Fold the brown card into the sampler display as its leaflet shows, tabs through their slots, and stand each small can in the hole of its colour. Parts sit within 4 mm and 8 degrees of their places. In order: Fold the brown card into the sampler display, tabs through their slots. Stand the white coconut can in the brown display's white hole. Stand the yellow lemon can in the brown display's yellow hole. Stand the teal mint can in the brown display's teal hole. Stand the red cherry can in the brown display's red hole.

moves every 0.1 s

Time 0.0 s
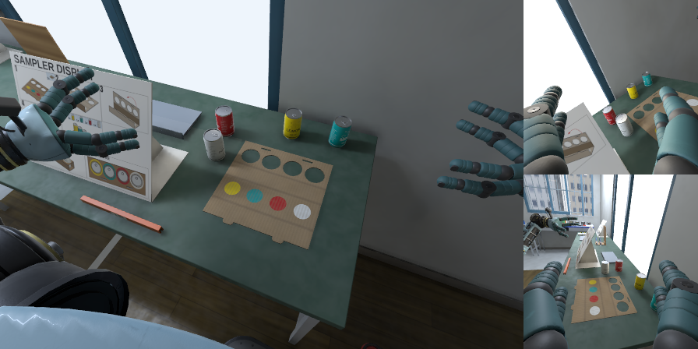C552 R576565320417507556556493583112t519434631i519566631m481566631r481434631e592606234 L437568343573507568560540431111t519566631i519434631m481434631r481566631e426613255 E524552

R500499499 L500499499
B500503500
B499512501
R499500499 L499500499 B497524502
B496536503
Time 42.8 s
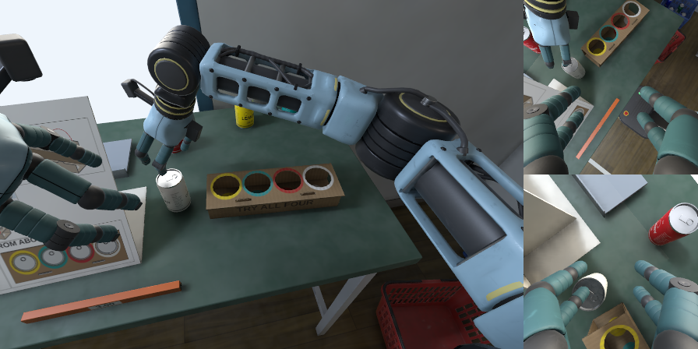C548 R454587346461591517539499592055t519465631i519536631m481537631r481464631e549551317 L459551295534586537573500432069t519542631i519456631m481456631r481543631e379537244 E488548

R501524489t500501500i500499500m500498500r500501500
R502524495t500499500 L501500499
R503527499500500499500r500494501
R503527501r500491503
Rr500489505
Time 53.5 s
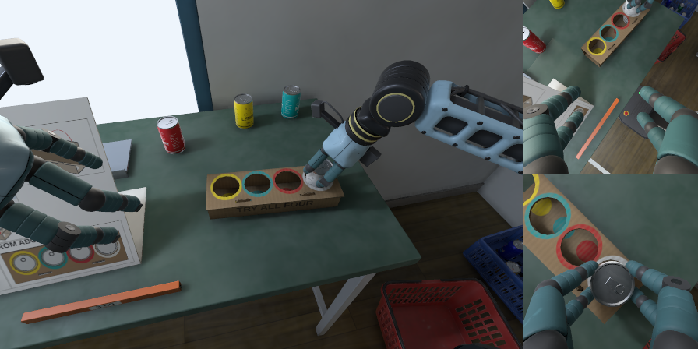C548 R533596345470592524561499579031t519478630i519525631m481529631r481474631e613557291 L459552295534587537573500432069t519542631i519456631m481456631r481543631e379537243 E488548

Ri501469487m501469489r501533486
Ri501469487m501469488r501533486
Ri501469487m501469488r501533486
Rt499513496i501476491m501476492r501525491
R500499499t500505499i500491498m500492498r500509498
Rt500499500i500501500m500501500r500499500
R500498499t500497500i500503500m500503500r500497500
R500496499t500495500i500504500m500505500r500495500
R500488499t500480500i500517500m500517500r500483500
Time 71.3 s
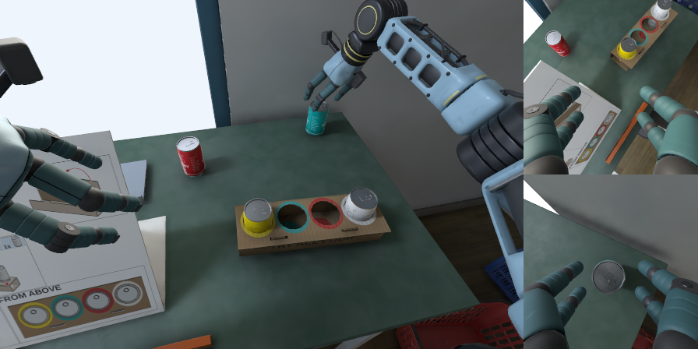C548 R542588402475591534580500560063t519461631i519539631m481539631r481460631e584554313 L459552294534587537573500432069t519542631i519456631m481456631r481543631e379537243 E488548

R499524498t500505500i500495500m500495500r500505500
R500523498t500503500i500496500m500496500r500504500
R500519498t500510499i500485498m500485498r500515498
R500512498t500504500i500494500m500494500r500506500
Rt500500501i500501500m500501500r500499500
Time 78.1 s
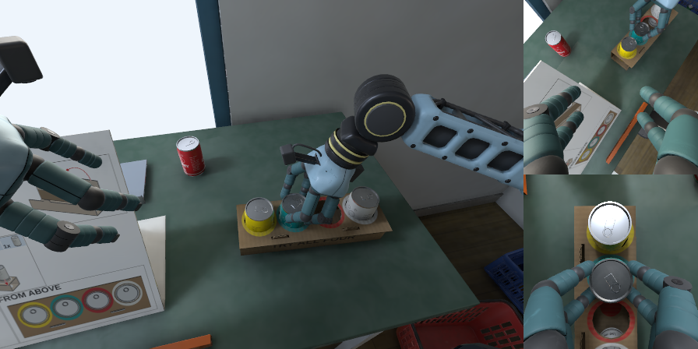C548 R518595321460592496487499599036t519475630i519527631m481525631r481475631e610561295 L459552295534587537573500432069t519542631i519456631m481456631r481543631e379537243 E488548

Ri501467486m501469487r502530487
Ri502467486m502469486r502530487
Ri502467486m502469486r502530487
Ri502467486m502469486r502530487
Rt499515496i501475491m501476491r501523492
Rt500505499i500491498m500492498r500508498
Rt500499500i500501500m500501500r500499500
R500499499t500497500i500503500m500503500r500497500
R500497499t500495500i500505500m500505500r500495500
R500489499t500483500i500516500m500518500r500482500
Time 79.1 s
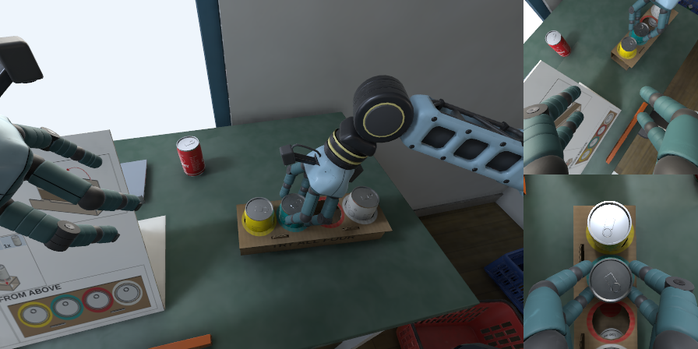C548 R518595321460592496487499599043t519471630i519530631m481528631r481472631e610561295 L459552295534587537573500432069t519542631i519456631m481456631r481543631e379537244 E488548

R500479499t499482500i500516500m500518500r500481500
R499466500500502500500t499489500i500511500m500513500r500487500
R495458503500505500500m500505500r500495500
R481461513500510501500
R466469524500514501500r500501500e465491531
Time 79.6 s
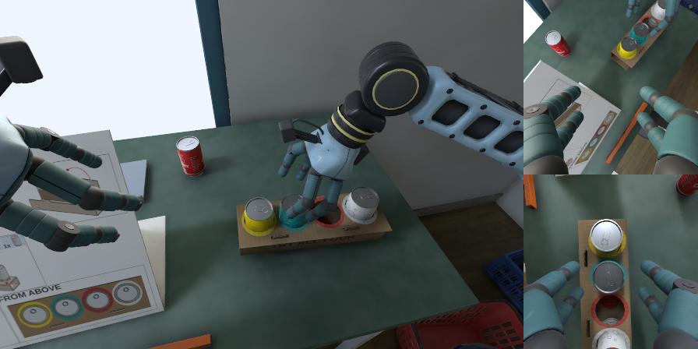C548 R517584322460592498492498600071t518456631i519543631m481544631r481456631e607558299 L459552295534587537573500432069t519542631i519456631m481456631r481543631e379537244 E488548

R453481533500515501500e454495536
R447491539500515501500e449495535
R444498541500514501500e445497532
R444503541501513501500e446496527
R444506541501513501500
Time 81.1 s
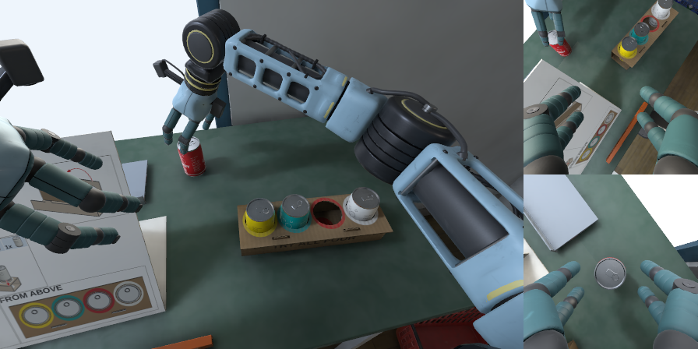C548 R462586363461591516538500592071t518456631i519543631m481544631r481457631e549553317 L459552294534587537573500432069t519542631i519456631m481456631r481543631e379537243 E488548

hold
R501500500
hold
R501501499t500506500i500495500m500495500r500505500
R501507499
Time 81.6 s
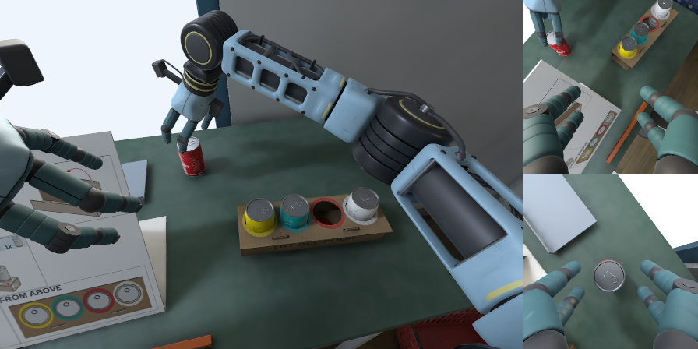C548 R462586364461591517539500592067t518459631i519542631m481542631r481459631e548554317 L459552294534586537573500432069t519542631i519456631m481456631r481543631e379537243 E488548

R500514499t500506500i500495500m500495500r500505500
R500521499t500505500i500495500m500495500r500505500
R500524498i500496500m500496500r500504500
R500523497t500510499i500485498m500485498r500515498
R500519498t500504500i500494500m500494500r500506500
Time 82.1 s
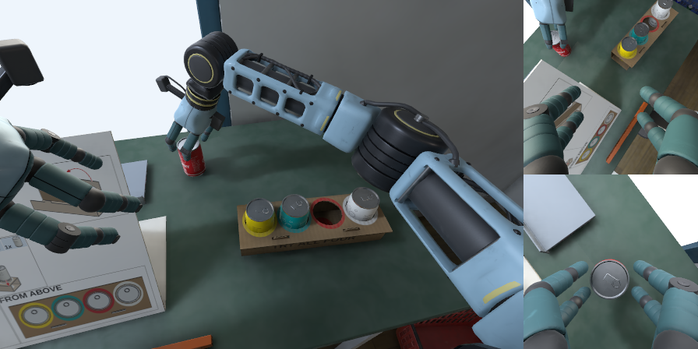C548 R462594363461591517539500592047t518468630i519532631m481532631r481469630e549557317 L459552294534587537573500432069t519542631i519456631m481456631r481543631e379537243 E488548

R501512498t500499500i500501500m500500501r500499500
R501506498i500505501m500505501
hold
Ri500502500
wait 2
Rt500505501i500495500m500495500r500505501
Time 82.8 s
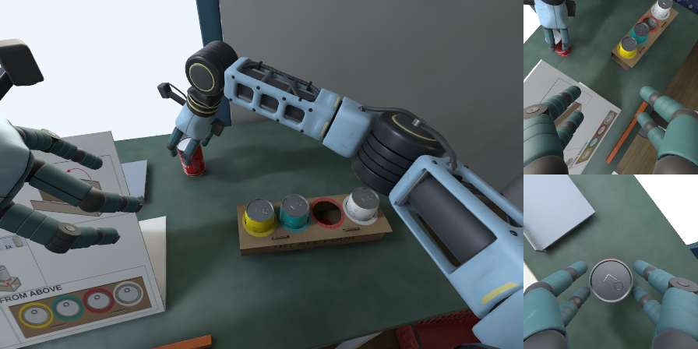C548 R461597363461591517539500592053t518465631i519535631m481535631r481465631e549559317 L459552294534587537573500432069t519542631i519456631m481456631r481543631e379537243 E488548

Rr500505500
Rr500505500
Rt500505500i500495500m500495500r500505500
Rt500506500i500495500m500495500r500505500
Ri500495500m500495500r500505500
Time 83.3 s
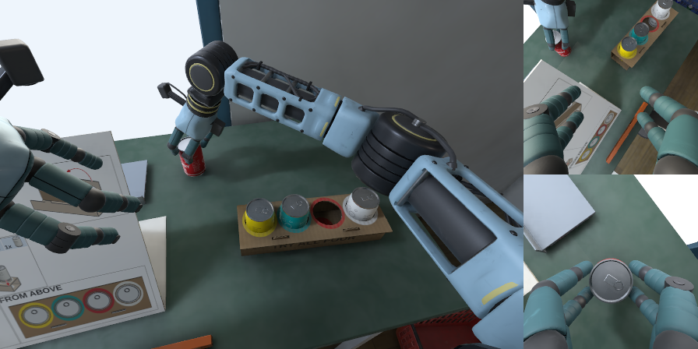C548 R461597363461591517539500592041t518472631i519529631m481529631r481471631e549559317 L459552294534587537573500432069t519542631i519456631m481456631r481543631e379537243 E488548

Rt500501500i500499500m500499500r500505500
Rt500508498i500488497m500488497r500512497
Rt500516495i500476492m500475492r500523493
Rt500523491i500466485m500465485r500532486
R501498499i500467486m500467486r500531487
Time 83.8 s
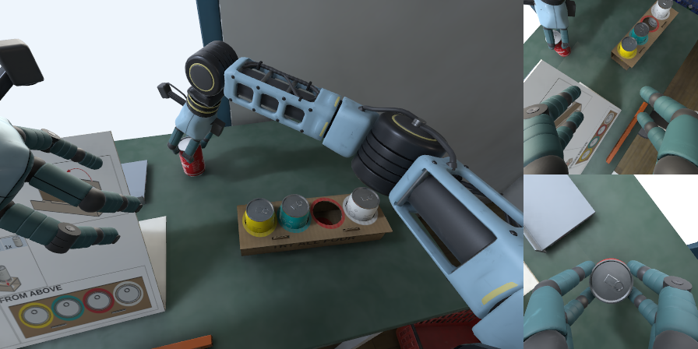C548 R461597363461591517539500592036t519475631i519526631m481526631r481475631e549559317 L459552294534587537573500432069t519542631i519456631m481456631r481543631e379537243 E488548

R501489499i500468487e498491501
R502477499t500520493
R507461496500497501500
R515452491500494501500
R530454481500490501500
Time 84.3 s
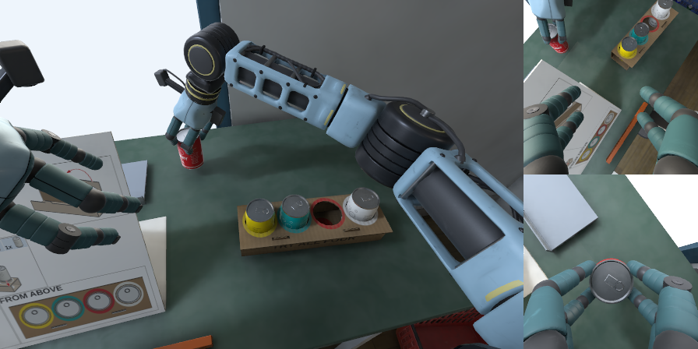C548 R463588362460590516537500593035t519475630i519526631m481526631r481475631e551555317 L459552294534586537573500432069t519542631i519456631m481456631r481543631e379537243 E488548

R546462473500488501500
R559471466500487501500
R566477462500488501500e567504495
R568481461500489501500e570503489
R568484460499490501500
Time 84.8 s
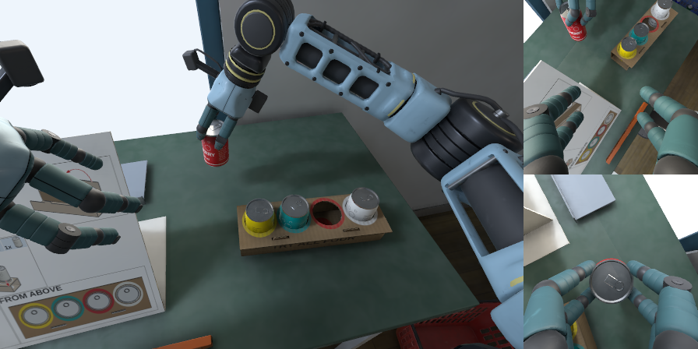C548 R482576351456589511523499597035t519475630i519526631m481526631r481475631e572554317 L459552294534586537573500432069t519542631i519456631m481456631r481543631e379537243 E488548

R569486460499490501500
R569487460499490501500
R570488461499490500500
R570489462499490500500
R570492463499489500500
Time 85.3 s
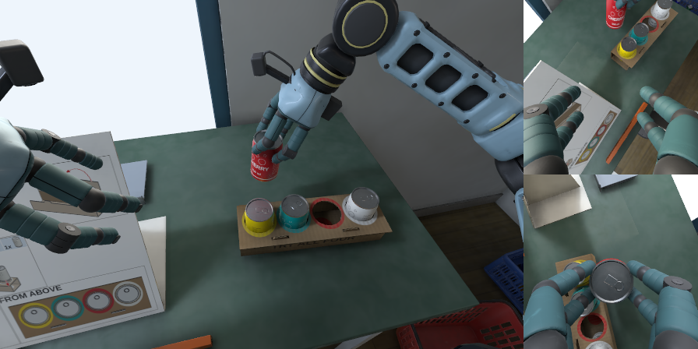C548 R508571336454589505510500599035t519475630i519526631m481526631r481475631e597556306 L459552294535586536573500432069t519542631i519456631m481456631r481543631e379537243 E488548

R570496464499488500500
R568506466499485501500
R562516470499484501500
R545528478500486501500
R526534487500490500500
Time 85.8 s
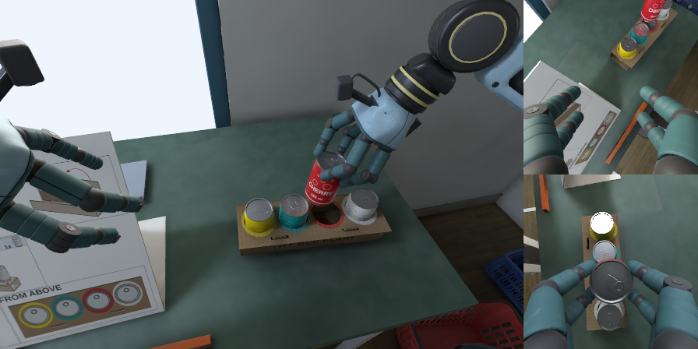C548 R533574324452588497492500600035t519475630i519526631m481526631r481475631e617555286 L459552295534587537573500432069t519542631i519456631m481456631r481543631e379537243 E488548

R511528493
hold
hold
hold
hold
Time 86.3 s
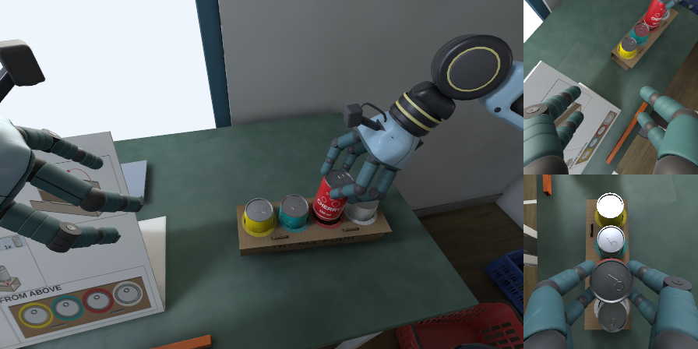C548 R535581323452588494488500599035t519475630i519526631m481526631r481475631e620555281 L459552295534587536573500432069t519542631i519456631m481456631r481543631e379537243 E488548

hold
R503502500501500502500
R505505501502500503500
R505507501
R503506500501500502500
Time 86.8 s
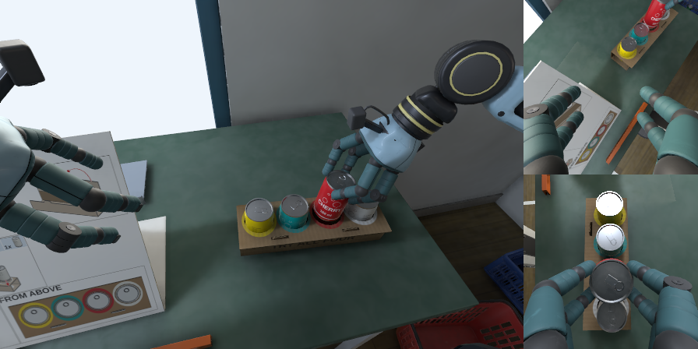C548 R536582323451587495488498599035t519475630i519526631m481526631r481475631e621554279 L459552295534587537573500432069t519542631i519456631m481456631r481543631e379537243 E488548

R501506499t499520493i501468486m501468486r501530487
R501506499i501468486m501468486r501530487
R502505499i501468486m501468486r501530487
R504503499i501468486m501468486r501530487
R503503499i501468486m501468486r501530487
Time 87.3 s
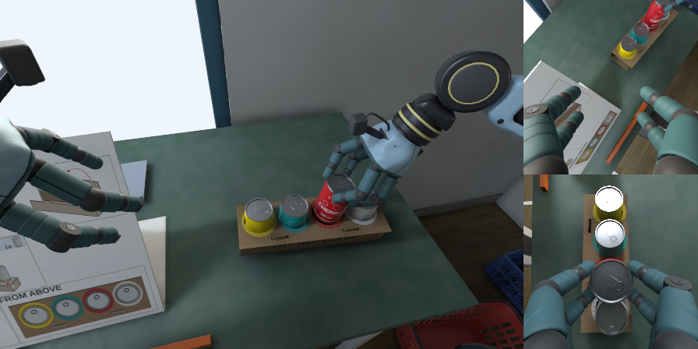C548 R537585323450586495488498599035t519475630i519526631m481526631r481475631e622554277 L459552295534587537573500432069t519542631i519456631m481456631r481543631e379537243 E488548

R502504499i501468486m501468486r501530487
R499507499501500498500i501468486m501468486r501530487
R497509499501500495500i501468486m501468486r501530487
R495513499501500492500i501468486m501468486r501530487
R493516499501500490500i501468487m501468486r501530487
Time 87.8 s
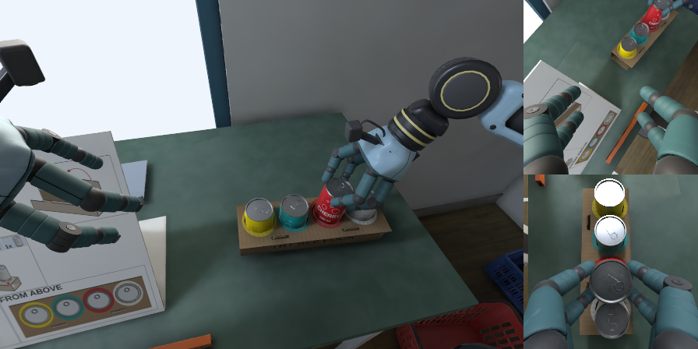C548 R537588323453588496487498599035t519475630i519526631m481526631r481475631e621555279 L459552295534587537573500432069t519542631i519456631m481456631r481543631e379537244 E488548

R494520499501500491500i501468486m501468486r501530487
R495521498501500493500i501468486m501468486r502530487
R497518498i502468486m502468486r502530487
R499513498i502468486m502468486r502530487
R500508499i502468486m502468486r502530487
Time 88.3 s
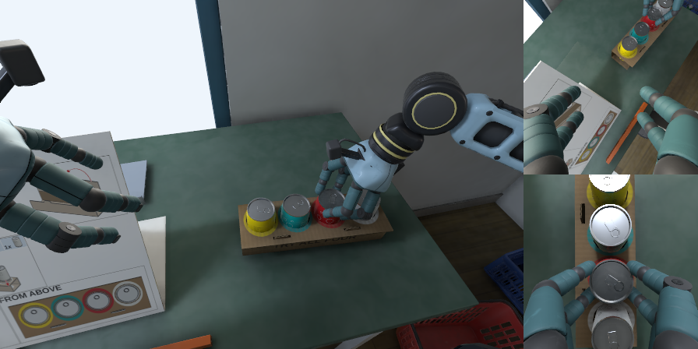C548 R535595323461592497487498599035t519475630i519526631m481526631r481475631e619558282 L459552295534587537573500432069t519542631i519456631m481456631r481543631e379537243 E488548

Ri502468486m502468486r502530487
Ri502468487m502468486r502530487
Ri502468487m502468486r502530487
Ri502468487m502468486r502530487
Ri502468487m502468486r502530487
Rt499515496i501475492m501475491r501523492
Rt500505499i500491498m500491498r500508498
R500500499t500499500i500501500m500501500r500499500
R500499499t500497500i500503500m500503500r500497500
R500497499t500495500i500505500m500505500r500495500
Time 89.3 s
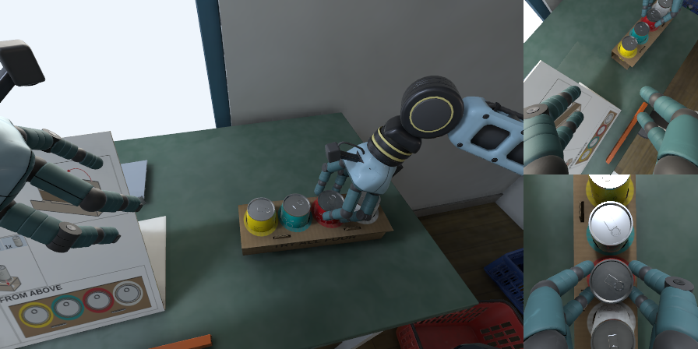C548 R535596323461592497487498599041t519472631i519529631m481529631r481473631e619558282 L459552295534587537573500432069t519542631i519456631m481456631r481543631e379537243 E488548

R500490499t500483500i500517500m500517500r500483500
R500480499t500483500i500517500m500517500r500482500
R501467499t500488500i500511500m500512500r500487500
R503456499t500496500m500504500r500495500
R507448499e496489508
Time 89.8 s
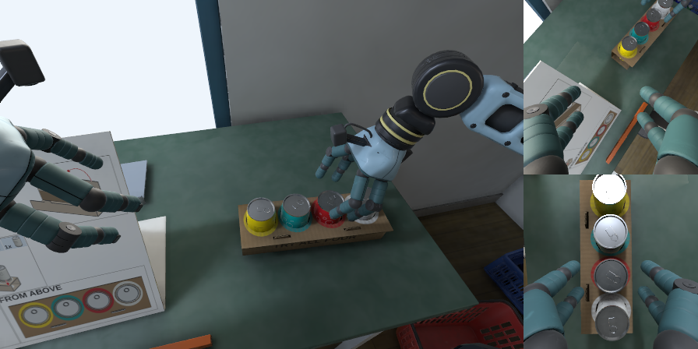C548 R536586323461592497487498599071t519456631i519544631m481544631r481457631e619557284 L459552295534587537573500432069t519542631i519456631m481456631r481543631e379537243 E488548

R510444499i500499500
R511448499
R510455499
R507470499
hold
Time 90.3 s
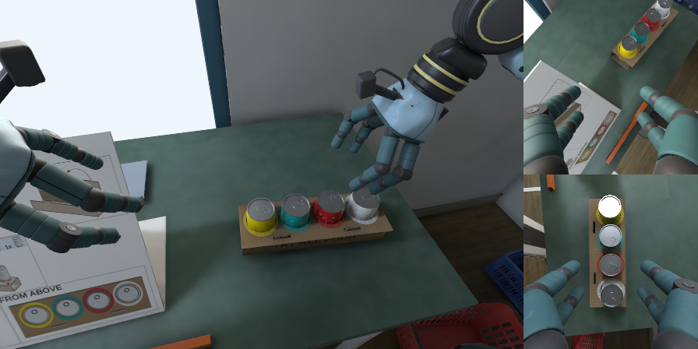C548 R539569323461592497487498599071t519456631i519543631m481543631r481457631e617553286 L459552295534587537573500432069t519542631i519456631m481456631r481543631e379537243 E488548

hold
R501498499
hold
hold
hold
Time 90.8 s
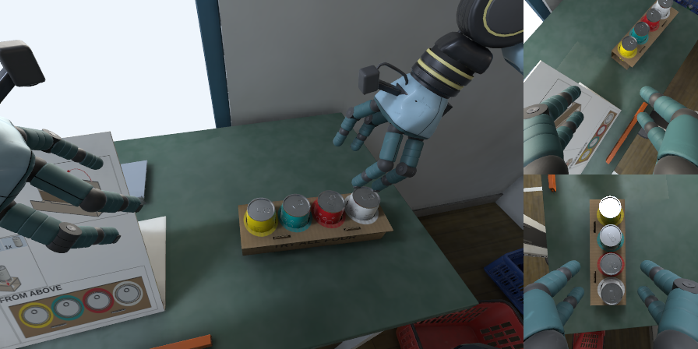C548 R540568323461592497487498599070t519456631i519543631m481543631r481457631e617553287 L459552295534587537573500432069t519542631i519456631m481456631r481543631e379537243 E488548

hold
hold
hold
hold
hold
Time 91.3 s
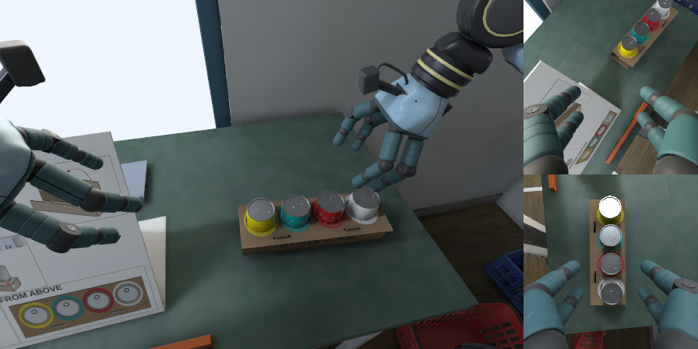C548 R540568323461592497487498599070t519456631i519543631m481543631r481457631e617553287 L459552295534587537573500432069t519542631i519456631m481456631r481543631e379537243 E488548

done
